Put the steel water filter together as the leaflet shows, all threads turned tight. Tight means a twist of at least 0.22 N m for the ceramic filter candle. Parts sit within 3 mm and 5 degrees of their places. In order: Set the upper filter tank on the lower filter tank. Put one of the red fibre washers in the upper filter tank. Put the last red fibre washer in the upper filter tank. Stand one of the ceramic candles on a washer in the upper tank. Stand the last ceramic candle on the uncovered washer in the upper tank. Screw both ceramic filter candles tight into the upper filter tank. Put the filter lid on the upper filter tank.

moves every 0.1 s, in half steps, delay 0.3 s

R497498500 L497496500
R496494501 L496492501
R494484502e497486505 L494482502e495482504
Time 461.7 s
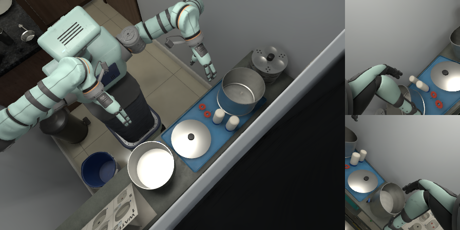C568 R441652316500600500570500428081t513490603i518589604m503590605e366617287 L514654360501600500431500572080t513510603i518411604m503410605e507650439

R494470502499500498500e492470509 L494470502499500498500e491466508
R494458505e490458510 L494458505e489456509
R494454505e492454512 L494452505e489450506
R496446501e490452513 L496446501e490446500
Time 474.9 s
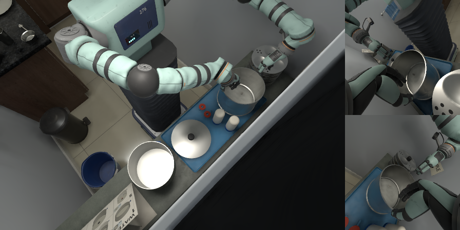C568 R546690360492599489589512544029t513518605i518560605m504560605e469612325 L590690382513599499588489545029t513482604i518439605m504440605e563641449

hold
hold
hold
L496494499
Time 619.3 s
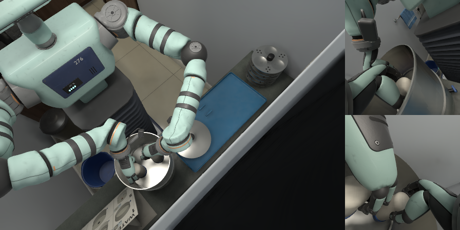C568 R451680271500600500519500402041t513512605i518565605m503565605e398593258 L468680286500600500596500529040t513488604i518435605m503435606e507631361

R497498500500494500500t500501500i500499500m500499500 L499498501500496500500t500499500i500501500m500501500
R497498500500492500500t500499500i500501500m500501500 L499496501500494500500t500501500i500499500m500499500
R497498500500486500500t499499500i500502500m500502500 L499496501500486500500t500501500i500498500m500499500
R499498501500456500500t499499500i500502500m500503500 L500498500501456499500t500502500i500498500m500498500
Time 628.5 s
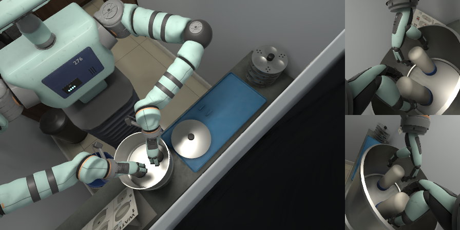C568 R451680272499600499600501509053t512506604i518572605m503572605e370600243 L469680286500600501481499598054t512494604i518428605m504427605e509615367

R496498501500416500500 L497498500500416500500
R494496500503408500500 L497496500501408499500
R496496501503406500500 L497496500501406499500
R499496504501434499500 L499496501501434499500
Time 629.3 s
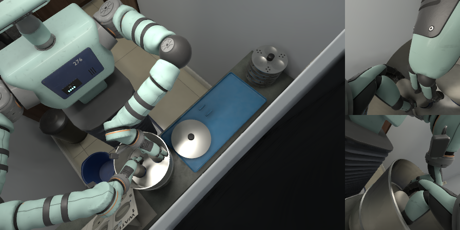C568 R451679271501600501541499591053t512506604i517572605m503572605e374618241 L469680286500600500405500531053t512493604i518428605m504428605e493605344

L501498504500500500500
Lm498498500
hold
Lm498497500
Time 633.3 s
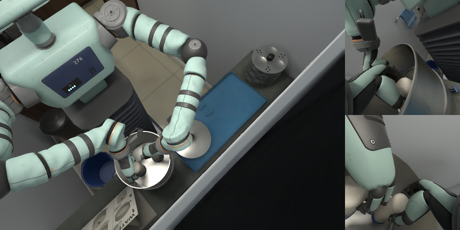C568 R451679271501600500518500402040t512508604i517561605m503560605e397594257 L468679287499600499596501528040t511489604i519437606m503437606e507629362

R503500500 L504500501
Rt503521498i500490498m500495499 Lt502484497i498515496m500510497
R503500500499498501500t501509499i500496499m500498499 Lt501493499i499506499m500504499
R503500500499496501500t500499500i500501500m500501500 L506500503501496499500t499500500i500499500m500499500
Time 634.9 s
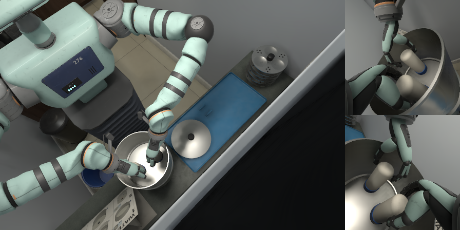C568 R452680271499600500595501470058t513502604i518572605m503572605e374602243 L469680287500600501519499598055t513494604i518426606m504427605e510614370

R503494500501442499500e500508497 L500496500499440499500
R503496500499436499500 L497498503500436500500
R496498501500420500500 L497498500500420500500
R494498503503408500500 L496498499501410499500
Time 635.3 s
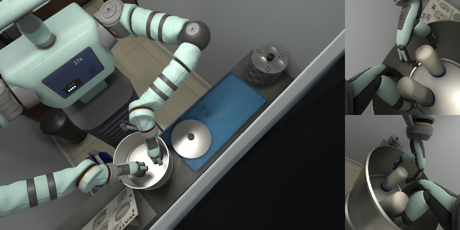C568 R451680271500600499596501528054t513506604i518572605m503572605e371596245 L469680286500600500462500592054t513494604i518427606m503427605e507612363

R496496501503404500500 L497496500501406499500
R497496503501422499500 L500496500501422499500
R500498506501462499500 L501496501501460499500
R502498507500490500500 L503496506500488500500t501498500
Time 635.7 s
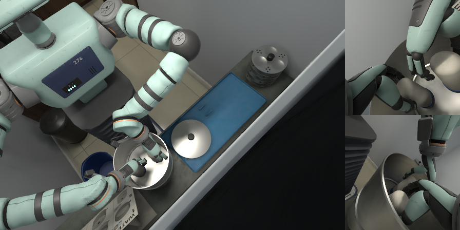C568 R451680271499600500563501578054t513506604i518572605m503572605e370612240 L469680286500600500416500554055t512495604i518427606m503427605e499608351

hold
Lt502497500
L503498506
Lm499497500
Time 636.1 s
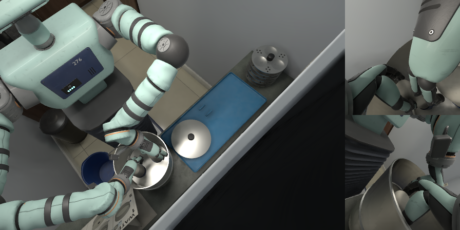C568 R451680271501600501540499592054t513506604i518572605m503572605e374619241 L469680286500600500405501530054t512495604i518427606m504429605e491603343

hold
Lt499497501
R500498503 L500498506m499497500
R497498503 L499498507
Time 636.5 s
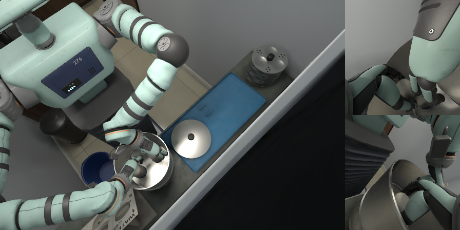C568 R451680271500600500540499592054t513506604i518572605m503572605e374619241 L469680286501600500405501530053t514494604i518427606m504429605e491603343

Lt499498500
hold
hold
Lt498499499m498498499
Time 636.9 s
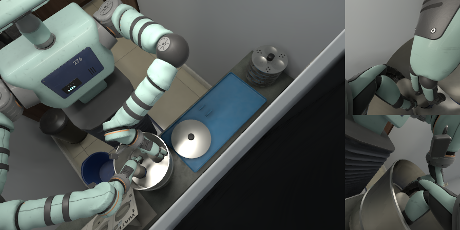C568 R450680271500600500540499592054t513506604i518572605m503572605e374619241 L468680286501600500405501530053t514493605i518427606m504427605e491603343

Rt500502500i500499500m500499500 Lt498501500m499500500
Rt500506500i500495500m500495500 Lt499502500i500504500m500505500
hold
Rt500506500i500495500m500495500 Lt500501500i500504500m500505500
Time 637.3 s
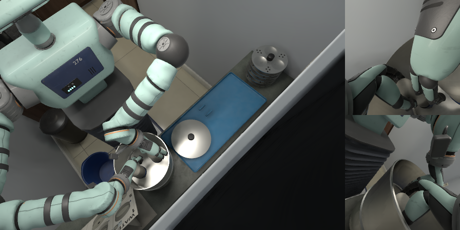C568 R450680271500600500540499592054t513506604i518572605m503572605e374619241 L468680286501600500405501530053t513493605i518427606m503428605e491603343

Rt499500500i500495500m500495500 Lt500501500i500504500m500505500
Ri500495500m500495500 Lt500501500i500505500m500505500
Ri500495500m500495500 Li500505500m500505500
Rt500506500i500497500m500499500 Lt500502500i500505500m500505500
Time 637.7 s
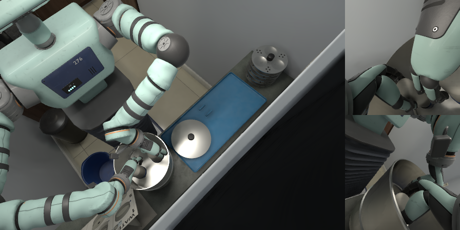C568 R451680271500600500540500592045t513510604i517567605m503567605e374619241 L469680286500600500405500530050t513495605i518431606m504433605e491603343

Rt501515499i500494499m501498499 Li500506500m500505500
Rt501523497i500489498m501496499 Li500506500m500505500
Rt501523496i500488497m500494498 Lt500499500i500502500m500501500
Rt501523495i499486497m500492498 Lt501493500i500505499m500502499
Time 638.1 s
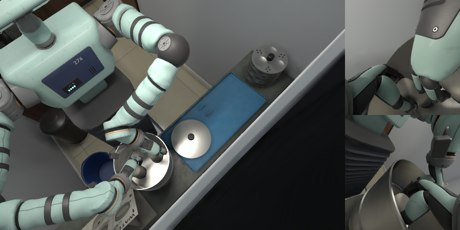C568 R451680271500600500540500592043t513509604i518564606m503564605e374619241 L469680287500600500405500530046t512496605i518437606m504439605e491603343

Rt501522496 Lt501485499i500509497m500504498
Lt501479498i500513496m500507497
R500496503500502500500 Lt501481498i500513496
R500498503500530500500 L499496504500528500500t501480497i499516496m500509497
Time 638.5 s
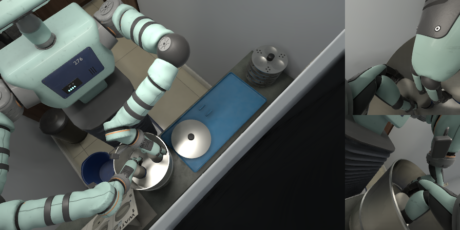C568 R451680271500600500540500592040t513511604i518564605m503565605e374619241 L469680286500600500405500530043t513495605i518439606m504440606e491603343

R500498503499568499500e466466495 L497498503500568500500
R500498503497590500500 L497498503500590500500
R501498501499596501500 L499498507500596500500t500480498m501509498
R501498501501586499500 L500498506499588501500
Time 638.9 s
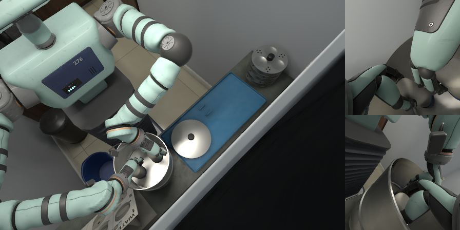C568 R451680271500600500554500584040t513511605i518564605m503564605e372618240 L469680286500600500410500544040t513493605i518439605m503441605e493604345

R499498501501570499500 L501498504499572501500
R497500503500558500500e504488504 L503498506500562500500t497481497e526510545
R497500503500564500500e488538486 L502498507500566500500
R497498500500582500500 L500500506501582501500t494481497
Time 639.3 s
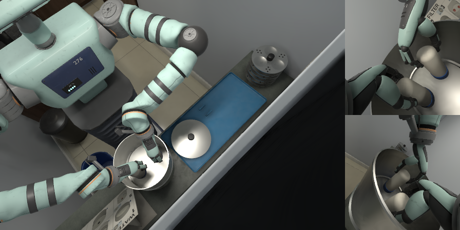C568 R451680271500600500594500533040t513512605i518564605m503564605e369601242 L468680286500600500456500590040t516492605i518439605m504441605e505613359

R499498501500594500500 L503500508501592501500
R500498503499596499500 L504498510499594501500
R500500503497594500500 L506498508499594501500
R501500501499596501500 L509500508500596500500m500511496
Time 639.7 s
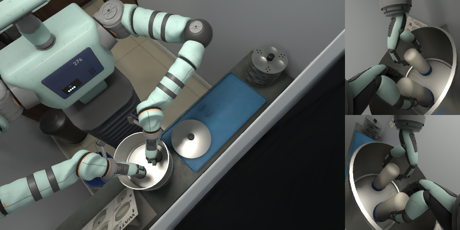C568 R451680271500600501596500471040t514513605i518565605m503565605e372603242 L467680286500600501520499598040t515491605i518438606m504440606e510614369

R500498500499596501500 L507500507500596500500t495483498i500519495m500512496
R501500499499596501500e589458561 L509500506500598500500
R501500499499582501500 L507498504500584500500
R499498499499546501500t497523495m500494499 L506498503501546501500
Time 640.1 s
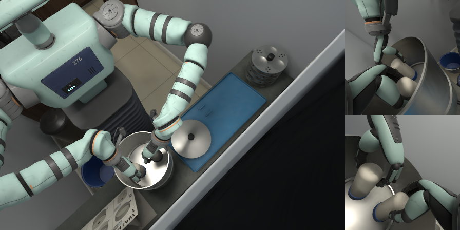C568 R451680271501600501553500415040t516512605i518565605m503564605e388600249 L467680287500600500579500562040t513490605i518437606m503439606e510623367

hold
Lt501483497
R494498494i500489498m500496499
Rt498515498i500493499m500498499 Lt501489499i499510498m501507498
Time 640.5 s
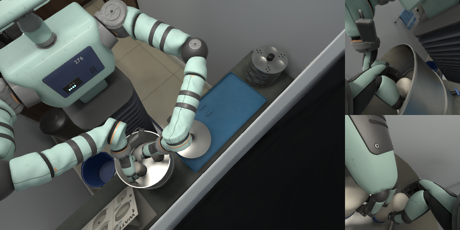C568 R452680272501600500518500402040t515510605i518562605m503562605e398595257 L468680287499600500596501527040t510491605i519438606m503439606e507628361

R496498496500496500500t500503500i500499500m500499500 L501498501499496499500t500498500i500502500m500501500
R496498496500494500500t500499500i499501500m500501500 L501498501499494499500t500501500i500499500m500499500
R496498496500492500500t499499500i499502500m500502500 L501498501501494499500t500501500i500498500m500498500
R496498499500478500500t499500500i500503500m500503500 L500498500501478499500t500502500i500498500m500498500
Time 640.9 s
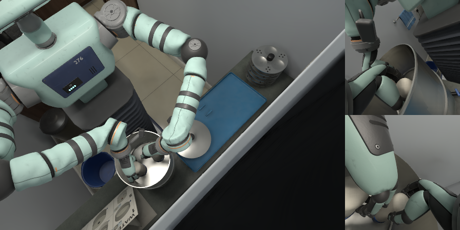C568 R451680271501600500518500402041t515509605i518562605m503562605e398595257 L468680287499600500596501528040t510492604i519439606m504439606e507628361

R497498500500444500500t498500500i500504500m500504500 L500498500501444499500t500503500i500498500m500498500
R499498501501416501500t497498500i500508500m500508500 L500496500501416499500t501506500i500491499m500491499
R496498501500406500500t496498500 L499496499499406499500t502503500i499491499m500489499
R493498502500404500500t496499500 L497496500499406499500t502499500i498493499m500492499
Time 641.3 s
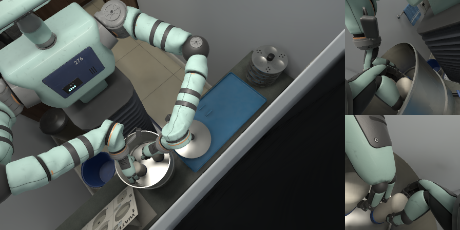C568 R451680271501600500532500405047t517505605i518564605m503564605e396596255 L468680287500600500591500542045t510494604i519435606m503436606e508627363

R493498502500408500500t498501500e420516467 L496496501500410500500t502497500i499498500m500498500
R497496500501410499500t499503500 L496498501500412500500t501497500i499501500
R499498501501408499500t500503500 L500498500499408501500m500502500
R499498504501408499500 L503496500497408500500
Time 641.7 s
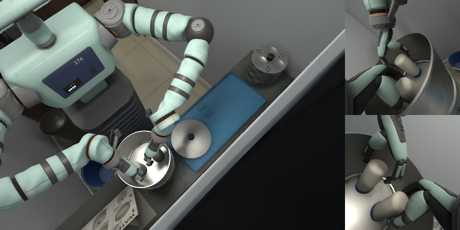C568 R451680271499600500584500447056t513503605i518571605m503571605e379602245 L469680287501600501544499590057t511496604i518426605m503426605e510615370

R500496503501418499500e503454514 L501496499499420499500
R501494499500434497500t500501500e511472511 L500496500499434499500
R503494500499440499500e490536487 L500496503499438499500
R500496503500428500500 L499496501500426500500
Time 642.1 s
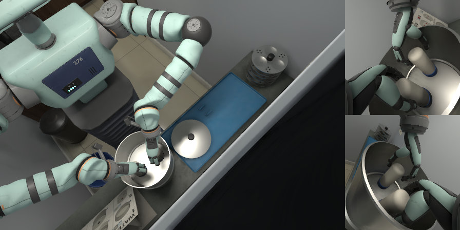C568 R450681271499600500599501511054t512506605i517572605m503571605e369601242 L468680287500600500479500598054t512494604i518428605m503428605e508611366

R496498501501412499500 L497496500501412499500
R494496500501406499500 L499496499501406499500e434460425
R496496501503408500500 L499496499501408499500
R497496503503440500500 L499496501501440499500
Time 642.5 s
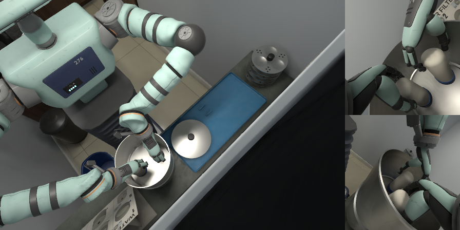C568 R451680271499600499581501559053t513506605i517572605m503571605e368606241 L469680287499600500432500573054t512494604i518428605m503428605e503608356

R499500504501478499500
R499498504 L499496504500496500500
hold
Ri501498500
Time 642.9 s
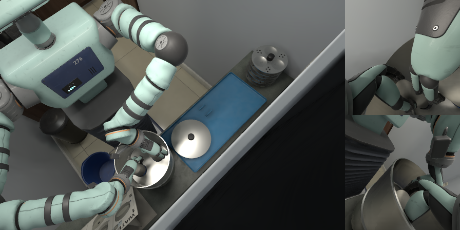C568 R451680271500600501539499592053t513507605i517573605m503572605e374619241 L469680286500600500404500529054t512494604i518428605m503428605e490601343

hold
hold
Ri500498500 L499498501
L497498500
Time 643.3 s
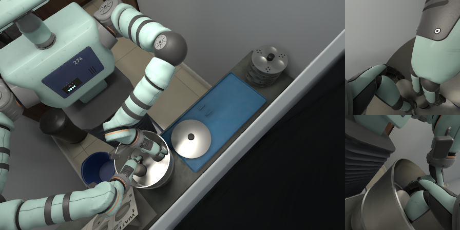C568 R451680271501600500539499592053t513507605i518573605m503572605e374619241 L469680287500600500404500528054t512494604i518428605m503428605e489600342

hold
hold
hold
R500498506 L500498508
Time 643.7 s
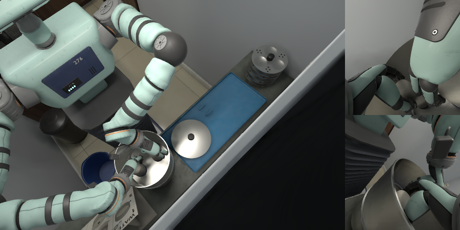C568 R451680271501600500539499592053t512507605i518573605m503572605e374619241 L469680286500600500404500528054t512494604i518428605m503428605e489601342

R500498511 L500498511
Ri500498500 L500496508
Ri499500500
Ri500501500
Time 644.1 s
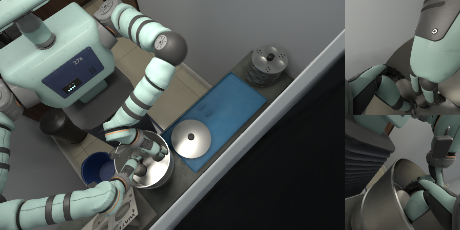C568 R451680272500600500539499592052t512507605i518572605m503572605e374619241 L469680287500600500404500528054t512494604i518428605m503428605e490601342

hold
Rt500502500i500497500m500497500 Lt501497500i500504500m500503500
Rt500505500i500495500m500495500 Lt501495500i500506500m500505500
Ri500495500 Lt500495500m500505500
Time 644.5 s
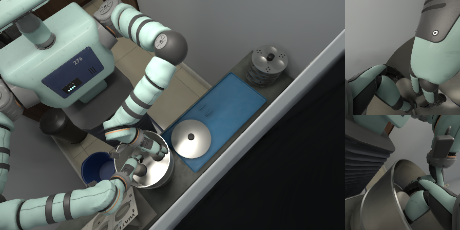C568 R451680272501600500539499592052t512507605i518571605m503572605e374619241 L469680288500600500404500528054t512494604i518428605m503428605e490600343

Rt500504500i500498500m500495500 Lt500495500i500505500m500505500
Rt500504500i500501500m501500500 Lt500500501i500505500m500505500
Rt500504500i500501500m500501500 Lt500501500i500505500m500505500
Rt500502500i500498500m500499500 Li500499500m500502500
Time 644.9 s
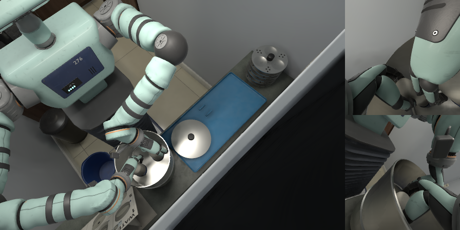C568 R451680272501600500539499592045t513511605i518568605m503568605e374619241 L469680288500600500404500528046t513491604i518433605m503433605e490600343

Rt501509499i500492500m500495500 Lt500491499i500503500
Rt501517497i499487499m500492499 Lt501482498i500508499m500503499
Rt501520496i499486498m500492498 Lt502477496i500513498m500506498
R500496503499506501500t501521495i499485497m500491498 L500498503500506500500
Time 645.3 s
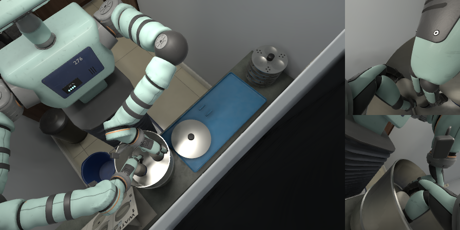C568 R451680272501600500539499592044t513512605i518569605m503568605e374619241 L469680287500600500404500528044t513492604i518435605m503436605e490600343

R500496503499540501500m501491498 L500498503500540500500t501478496i499514497m500508498
R500498503500576500500e466458495 L500498503500578500500
R500498503499594499500 L500498503500594500500
R501498501499594499500 L501498504499594501500
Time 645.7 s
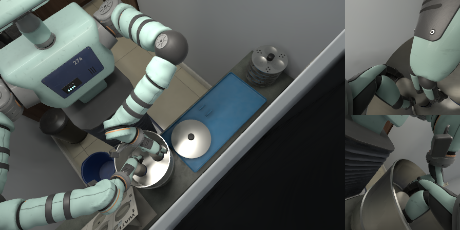C568 R451680272500600500545500590040t512514604i518566605m503566605e374619241 L469680288500600500406500534040t513489604i518436605m503436605e490600343

R501498501500578500500e523396531 L501498504499580501500
R499498501501562501500e523430525 L501500504500564500500
R497498503501554501500 L500500503500556500500
R499498501500562500500t501520496i499487498 L500500503499562501500e519504538
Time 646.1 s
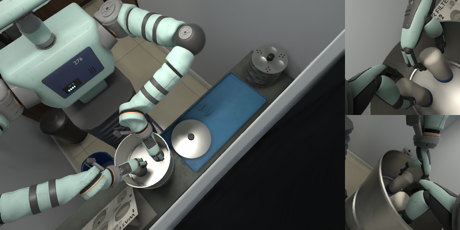C568 R451680272500600499590500543040t513513604i518566605m504566605e369604242 L468680288500600500447500585040t514489604i518436605m503436605e503609357

R497498500500580500500t502521496i499486498 L499500504501578501500
R499498499499590499500 L499500504501590501500
R500498500499590499500m500491498 L501500504499588501500t498479496i500515497m501508498
R500498500500588500500 L503498503499586501500e510542513
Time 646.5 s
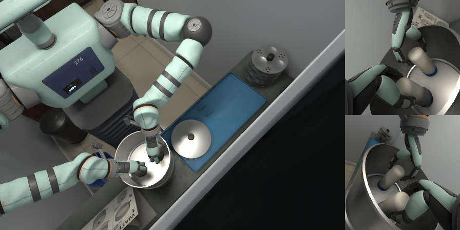C568 R451680272499600500600501498040t512514604i518566605m504566605e371598244 L468680288500600500492500600040t515488604i518435605m503436605e509611366

R500498500500590500500 L501500501500590500500
R500498500500594500500 L501500501500596503500
R499498499500596500500 L500500503500598503500
R499498499499588501500 L500498503499588501500
